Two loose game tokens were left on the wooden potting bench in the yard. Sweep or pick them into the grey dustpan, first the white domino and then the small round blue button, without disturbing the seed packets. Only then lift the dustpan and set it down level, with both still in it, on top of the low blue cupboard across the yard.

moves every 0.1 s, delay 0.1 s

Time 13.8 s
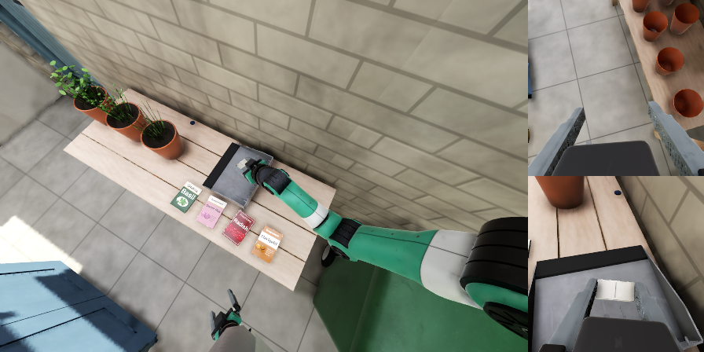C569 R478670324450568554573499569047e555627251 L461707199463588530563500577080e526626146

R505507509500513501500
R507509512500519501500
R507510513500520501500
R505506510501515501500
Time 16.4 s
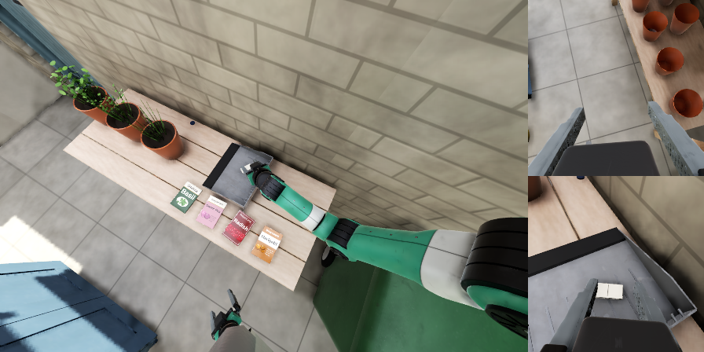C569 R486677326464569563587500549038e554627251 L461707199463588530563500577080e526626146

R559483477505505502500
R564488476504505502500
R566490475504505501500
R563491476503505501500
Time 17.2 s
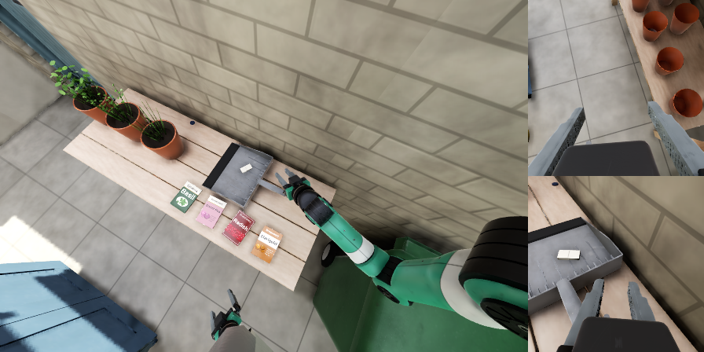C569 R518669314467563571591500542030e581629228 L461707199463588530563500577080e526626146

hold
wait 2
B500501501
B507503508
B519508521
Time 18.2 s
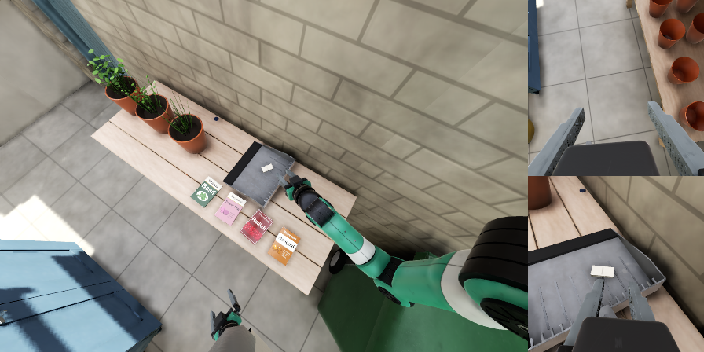C569 R518669314468563571591500542030e585629226 L461707199463588530563500577080e528626145

B557525561
B552523557
B544519547
B533514535
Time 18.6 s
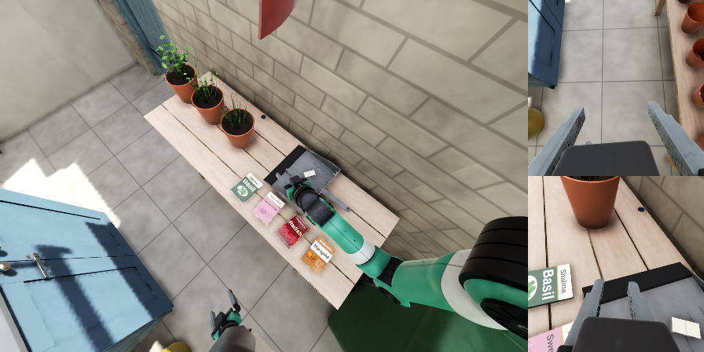C569 R518669314468563571591500542030e585629226 L461707199463588530563500577080e528626145

B518507519
B509500507
B513493500
B528485499
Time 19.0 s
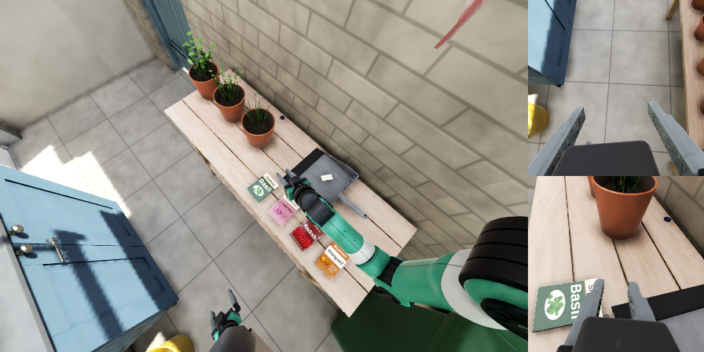C569 R518669314468563571591500542030e582629227 L461707199463588530563500577080e526626145

B542479500
B550476501
B550476501
B544479500
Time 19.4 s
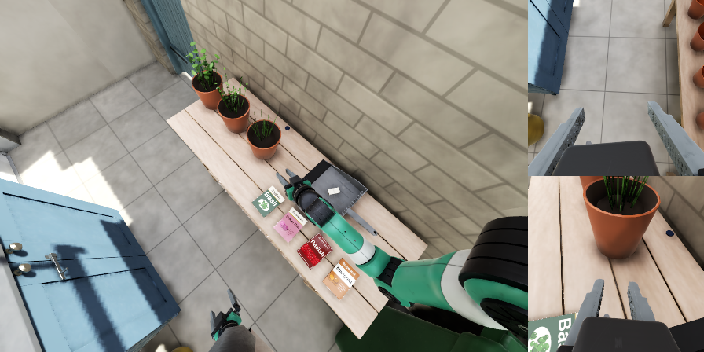C569 R518669314468563571591500542030e583629225 L461707199463588530563500577080e527626143

B532485500
B516492500
hold
R502501497
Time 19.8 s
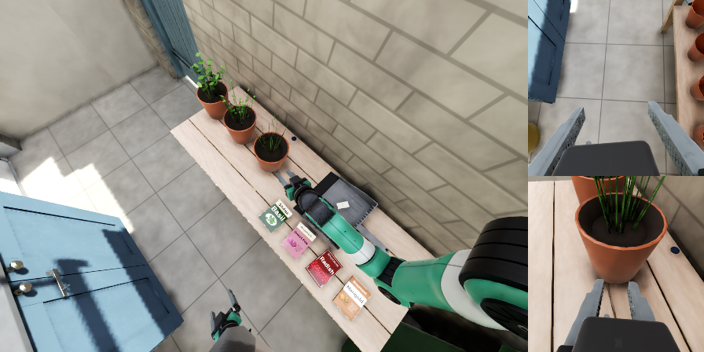C569 R518669314468563571591500542030e582629227 L461707199463588530563500577080e526626145

hold
hold
hold
hold
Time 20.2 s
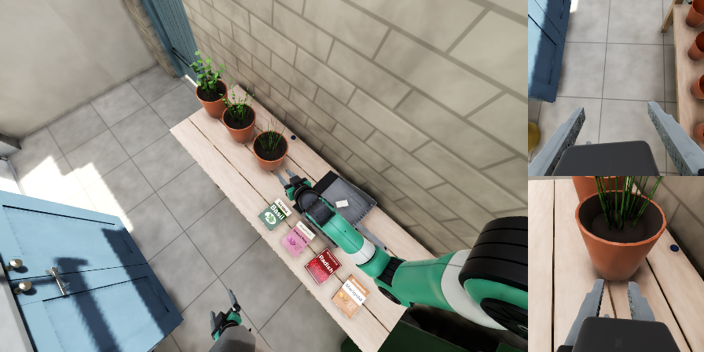C569 R518669314468563571591500542030e582629228 L461707199463588530563500577080e526626146

R515506516499503500500
R530511532498506499500
R541516548497509499500
R542517554497510499500
R536517558497510499500
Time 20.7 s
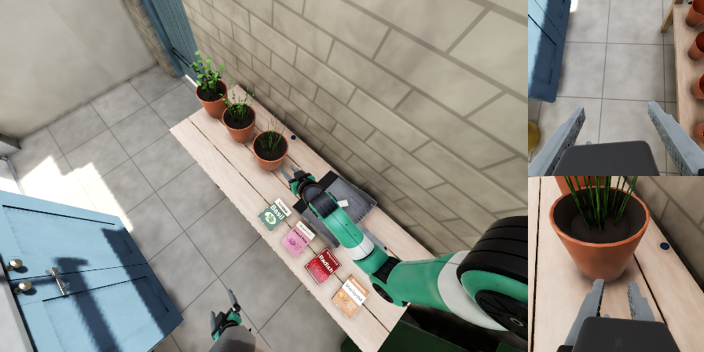C569 R525671321471564571593500538030e578629228 L461707199463588530563500577080e526626146

R530517560497510498500
R523517564497510498500
R516517566497510498500
R509517569497510499500
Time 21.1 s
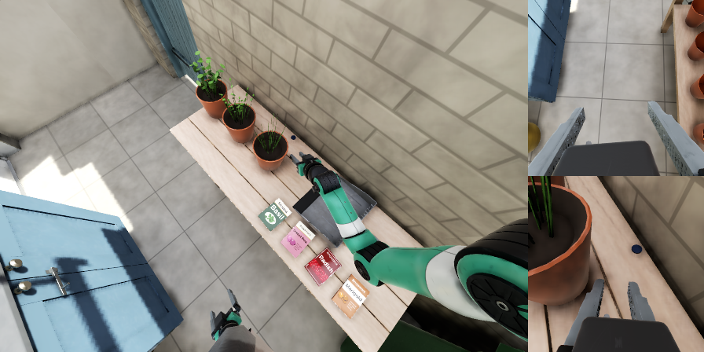C569 R535677340479567572596500528030e571630239 L461707199463588530563500577080e526626146

R503516567497509499500
R500511549497507499500
R499506528
R500502510
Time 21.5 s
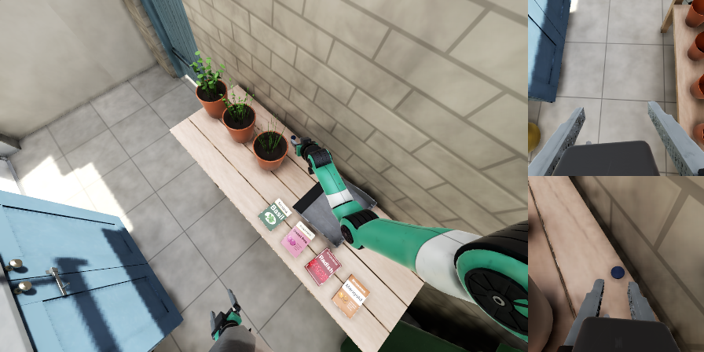C569 R537682360486569571598500519030e564626259 L461707199463588531563500577080e526626146

hold
hold
hold
R497510510
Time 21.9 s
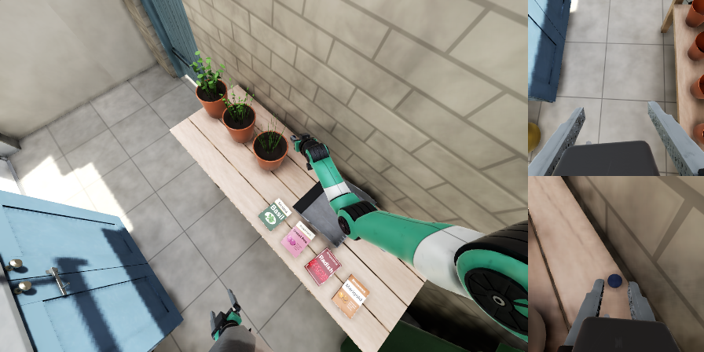C569 R537683363488570571599500517030e563625263 L461707199463588530563500577080e526626146

R496518519
R495522522
R496518518
R497515511
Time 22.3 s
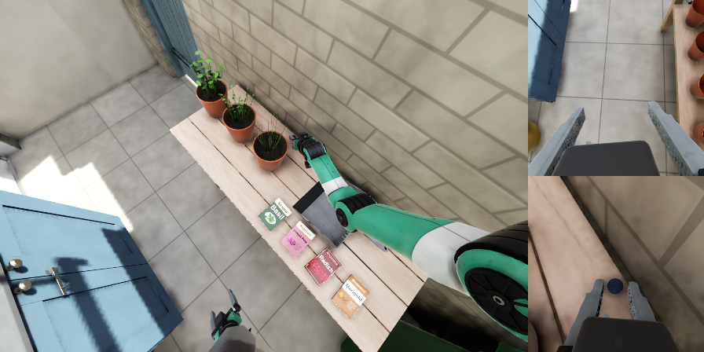C569 R536687367488570571599500517030e561623269 L461707199463588530563500577080e526626146

R498511508
R499507505
hold
hold
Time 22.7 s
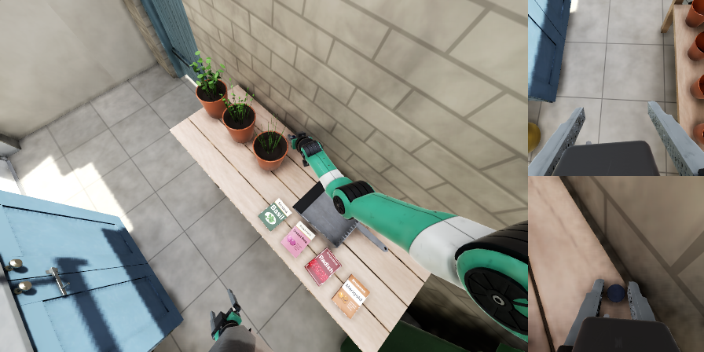C569 R535691370488570571599500517030e559619275 L461707199463588530563500577080e526626146

hold
hold
R500501500500500500484
hold
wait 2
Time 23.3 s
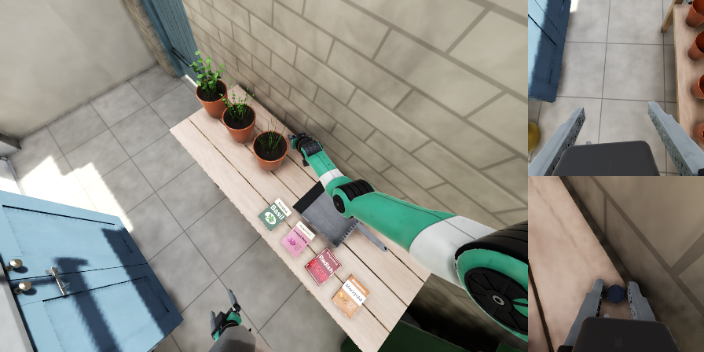C569 R535691370488570571599500517027e559619275 L461707199463588530563500577080e526626146

hold
hold
R501495496
R502484489
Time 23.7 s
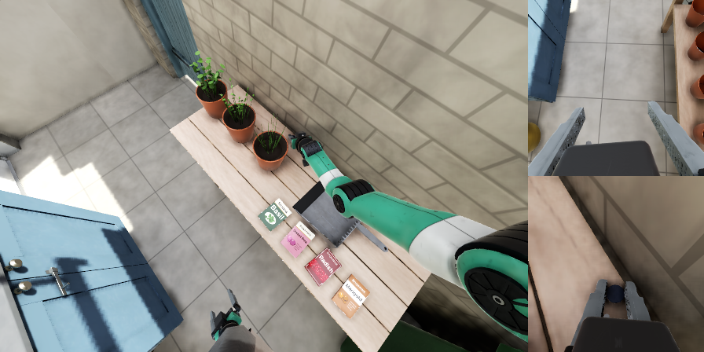C569 R535691370488570571599500517023e559619275 L461707199463588530563500577080e526626146

R503472482
R503465478
R503468480
R502479487
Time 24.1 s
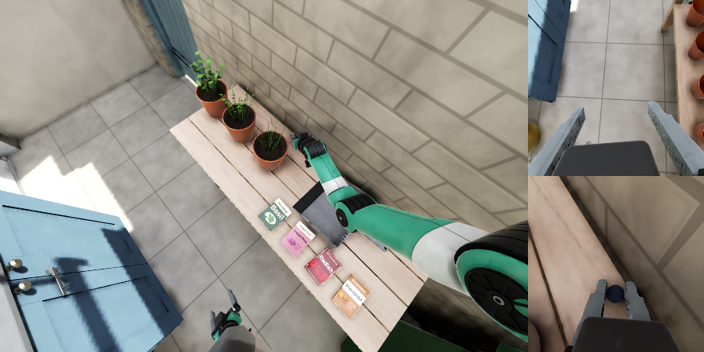C569 R536683365488570571599500517023e561623267 L461707199463588530563500577080e526626146

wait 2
R500499500
hold
B498501500
B491504504
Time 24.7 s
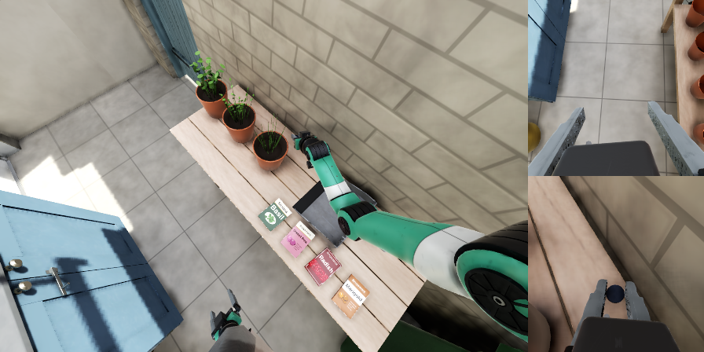C569 R536679363488570571599500517023e563625262 L461707199463588530563500577080e526626146

B477509510
B462514516
B452517519
B452517519
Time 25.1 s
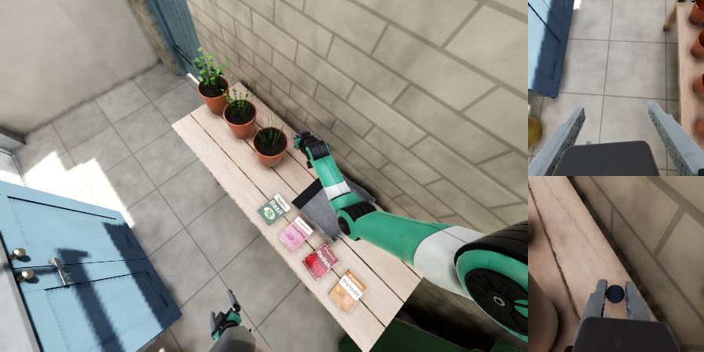C569 R536679363488570571599500517023e563625262 L461707199463588530563500577080e526626145

B460515515
B476509510
B489503505
B490499505
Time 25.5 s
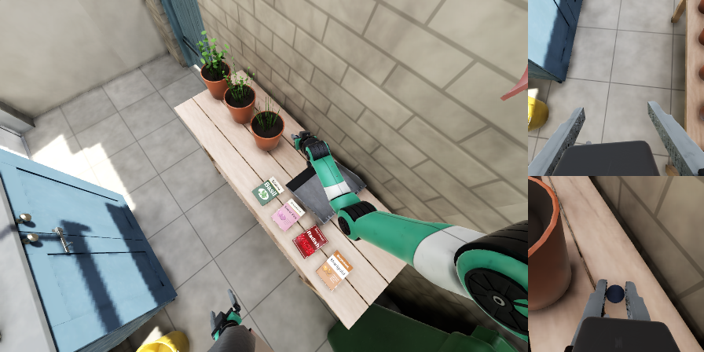C569 R536680363488570571599500517023e563625263 L461707198463588530563500577080e526626146

B479498509
R502501497 B463497515
B450497520
B441496523
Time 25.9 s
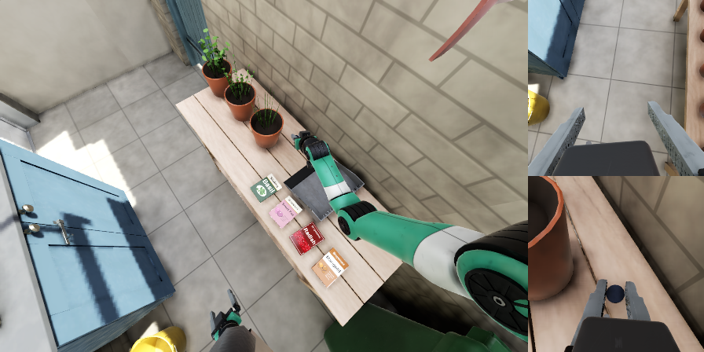C569 R536679363488570571599500517023e563625262 L461707199463588530563500577080e526626146

B436496526
B433495527
B433495527
B436495526
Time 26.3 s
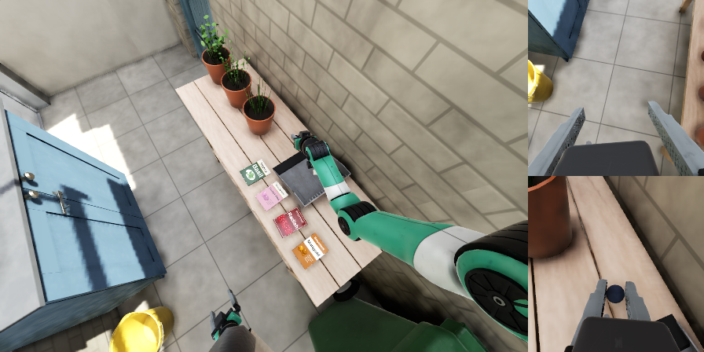C569 R536679363488570571599500517023e563625262 L461707199463588530563500577080e526626146

B443496524
B452497520
B463497515
B476498510
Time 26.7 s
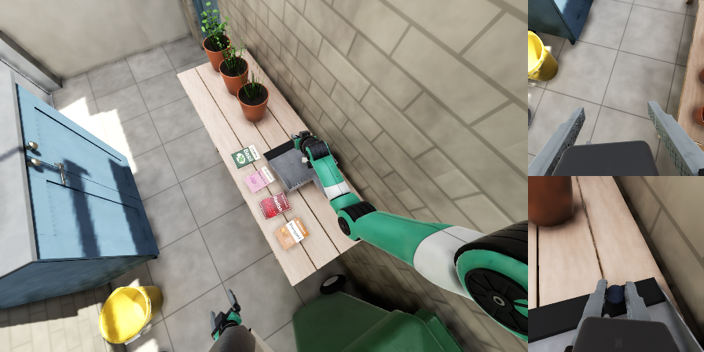C569 R536679363488570571599500517023e563625263 L461707199463588530563500577080e526626146

hold
hold
hold
hold
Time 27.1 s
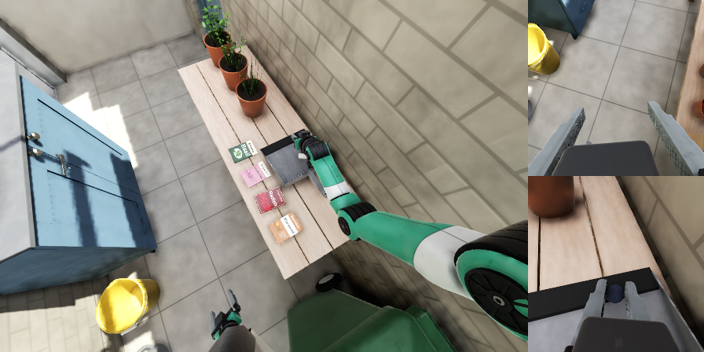C569 R536679363488570571599500517023e563625262 L461707199463588530563500577080e526626146

hold
hold
hold
R493496485500497500500
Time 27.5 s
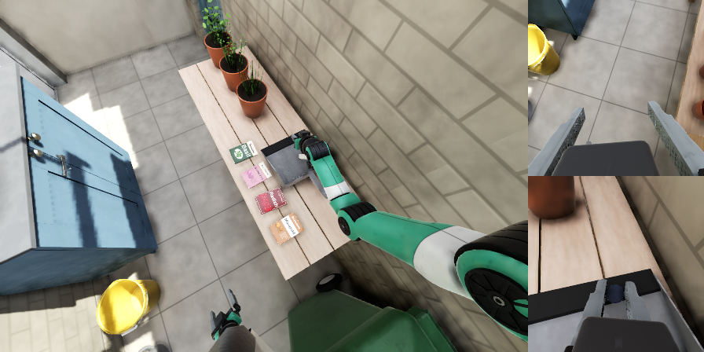C569 R536679363488570571599500517023e563625262 L461707199463588530563500577080e526626146

R485492470501493500500
R479489457501490500500
R476488452501489500500
R476487452501488501500
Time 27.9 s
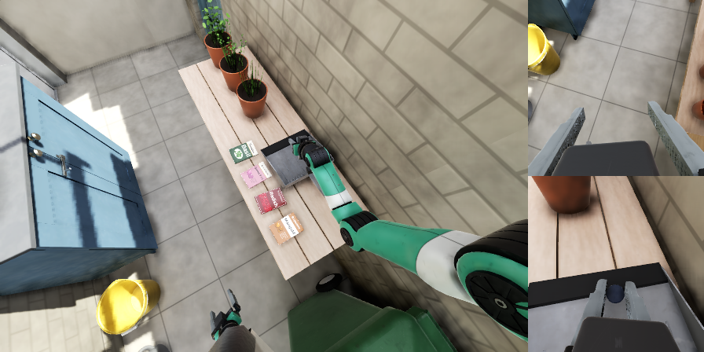C569 R532677354483569570597500523023e564627256 L461707199463588530563500577080e526626146

R477488454501489501500
R483492466501492501500
R490495480
R496498493500498500500
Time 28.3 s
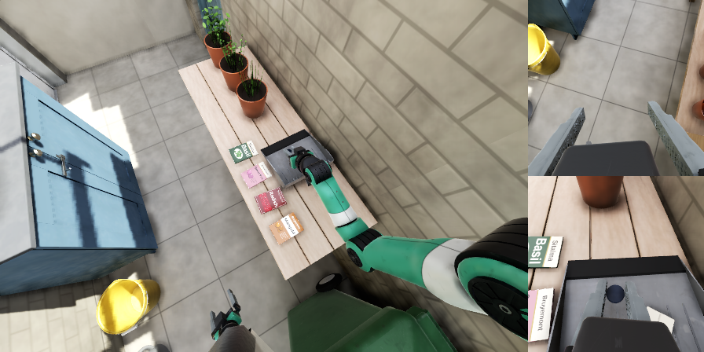C569 R526673341476568569594500533023e568630245 L461707199463588530563500577080e526626146

hold
hold
hold
R500516500499500500500
R501532501498500499500
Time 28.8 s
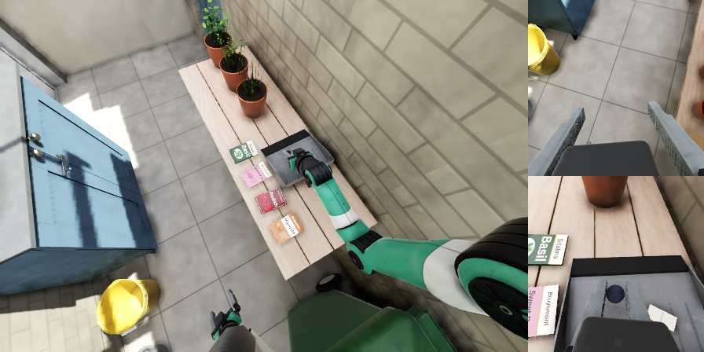C569 R525673340475568568594500534023e568630244 L461707199463588530563500577080e526626146

R502542501497500499500
R502541501
R501532500
R501524500499500500518
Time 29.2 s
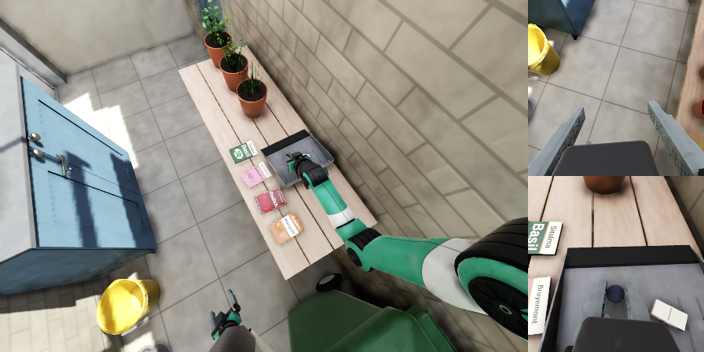C569 R525683341476570567594500534023e567630246 L461707199463588530563500577080e526626146

R500514500
hold
hold
hold
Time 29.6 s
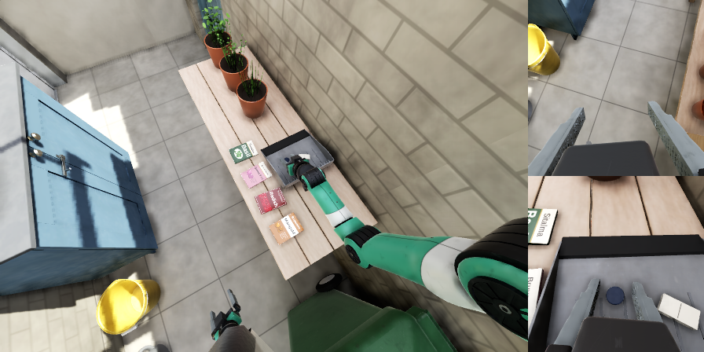C569 R526690341476571566594500534041e567629247 L461707199463588530563500577080e526626146

hold
R503481498501499500500
R507463496503499501510
R516454491504498501500
R525458485505497502500
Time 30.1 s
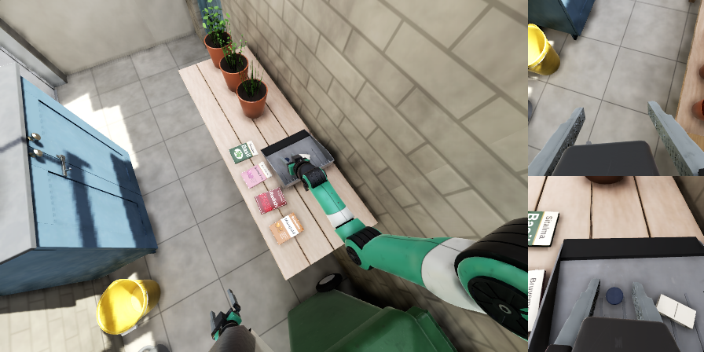C569 R526686340475570567594500535042e568630245 L461707199463588530563500577080e526626146

R536469476505496502500
R544480468506495502500
R548488459506494502500
R547493452507493503500
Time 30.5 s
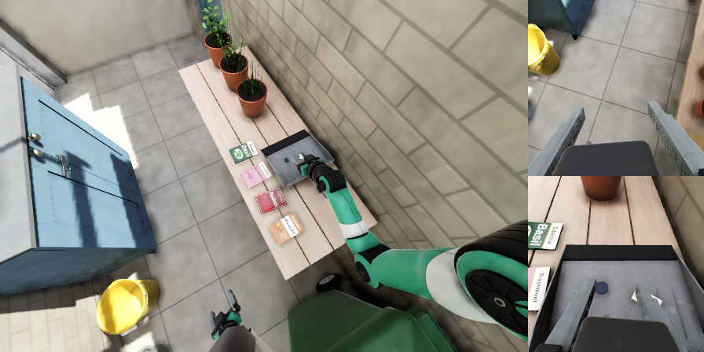C569 R536674334471566569592500538051e573630234 L461707199463588530563500577080e526626146

R544494446507493503500
R538495445507493503500
R525495458506495502500
R513496476
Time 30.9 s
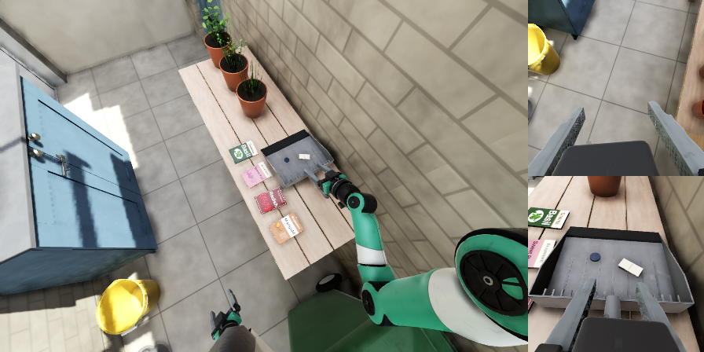C569 R550673318464561570589501546051e570626215 L461707199463588530563500577080e526626146

hold
hold
hold
hold
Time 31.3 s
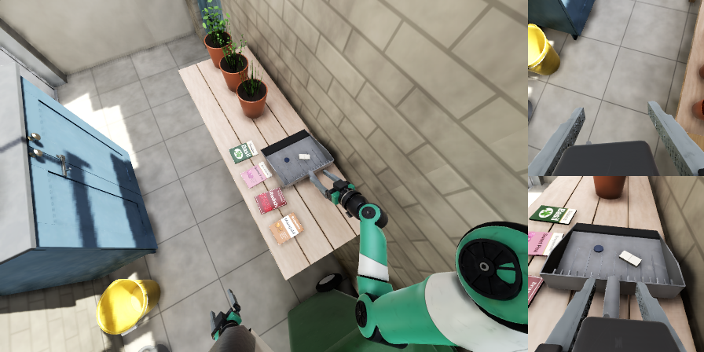C569 R553671312461558572588500548051e565624210 L461707199463588530563500577080e526626146

R498519505495500498500
R495536510490500495500
R493547514487500493500
R492546514488500493500
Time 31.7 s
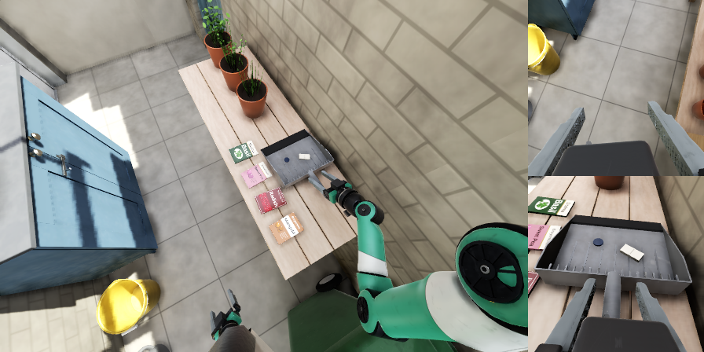C569 R552678314463563568588500548051e567625212 L461707199463588530563500577080e526626146

R493535512491500495500
R494524510
R496513507
hold
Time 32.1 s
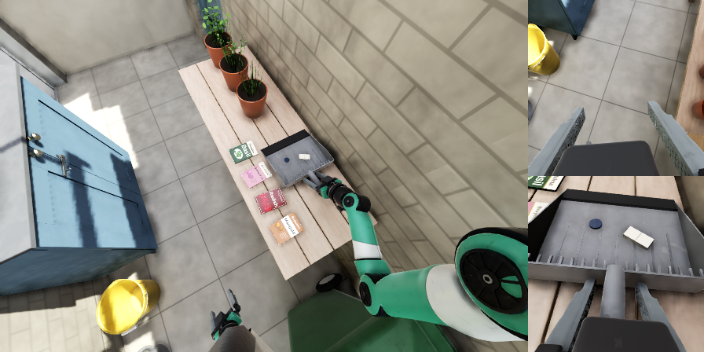C569 R550689318466571562588500548051e571628220 L461707199463588530563500577080e526626146

hold
hold
hold
hold
R500500500500500500460
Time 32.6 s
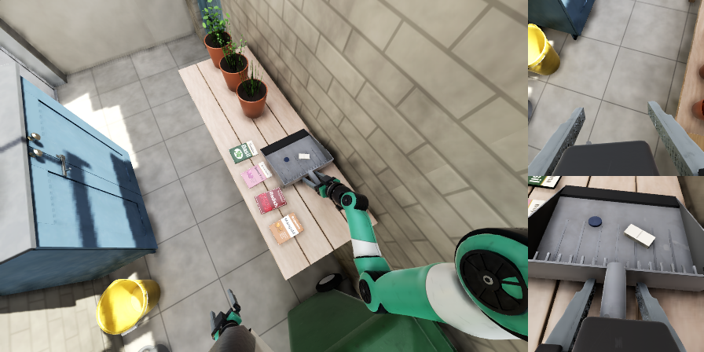C569 R550690318466571562588500548051e571628222 L461707199463588530563500577080e526626146

R500500500500500500460
R500500500500500500460
R500500500500500500467
hold
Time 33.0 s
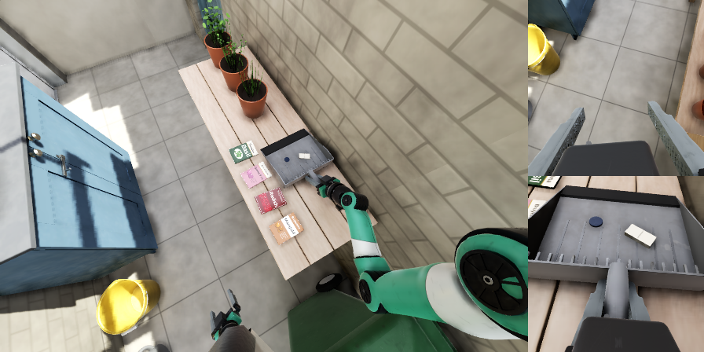C569 R550690318466571562588500548022e571628222 L461707199463588530563500577080e526626146

hold
R500499500
R500493500501500500500
R499485500502500501500
R498478500504500502500
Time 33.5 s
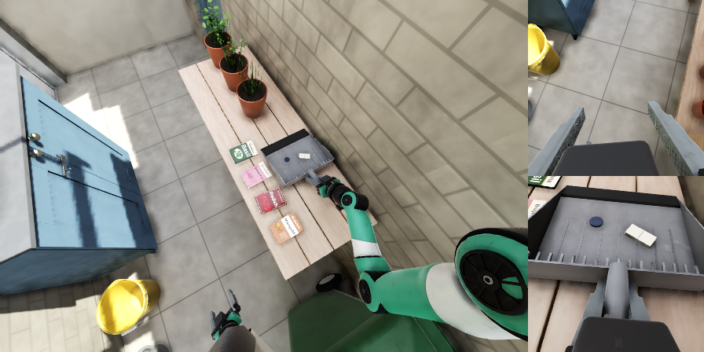C569 R550689318466571561588500548022e571628222 L461707199463588530563500577080e526626146

R497475500505500503500
R497474500505500503500
R497476500505500502500
R498482500
